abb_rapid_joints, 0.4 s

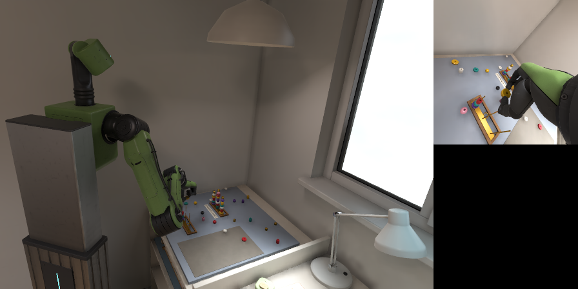R joints -26 33 134 -72 41, 353 -291 915, 6 -8 -99, 95 -31 9, 9, tips 18 29 106, 18 63 108, 7 44 67, -10 41 59. Torso joints 795. Base. Camera -734 -671 1624, 92 21 -33, 25 -97 7
MoveAbsJ [-26.3,32.5,133.9,-71.6,41.5], vmax, fine, tool0;
g_MoveTo 9.5;
Set_thumb [17.6,28.9,106.1];
Set_index [18.1,63.2,107.9];
Set_middle [6.5,43.6,66.6];
Set_ring [-9.9,41.3,59.2];
Set_torso [795.1];
Set_base [0.0,0.0,0.0];

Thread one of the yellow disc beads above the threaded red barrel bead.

MoveAbsJ [-22.8,23.8,128.5,-71.1,36.3], vmax, fine, tool0;
g_MoveTo 6.6;
Set_thumb [17.3,30.6,105.1];
Set_index [18.7,59.3,106.5];
Set_middle [6.5,43.6,66.5];
Set_ring [-9.9,41.3,59.1];
